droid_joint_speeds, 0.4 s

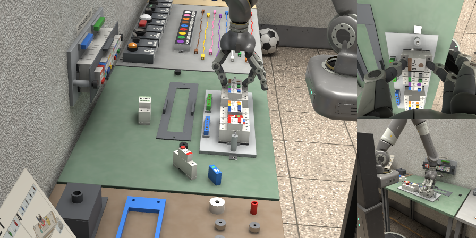R joints 39 24 -1 130 -9 31 133, 364 -257 84, -1 0 -100, -100 0 1, 48, tips 0 -37 175, 30 97 175, 0 34 178, -30 98 175. Torso joints 822. Camera 417 1530 837, 7 -89 -45, -100 -9 4

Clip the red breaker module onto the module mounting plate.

[0.00, -0.06, -0.01, 0.00, -0.01, 0.07, -0.02, 0.66, 0.000, -0.006, 0.003, 0.000, 0.060, -0.037, 0.000, 0.003, 0.000, 0.000, 0.054, -0.033, 0.000]
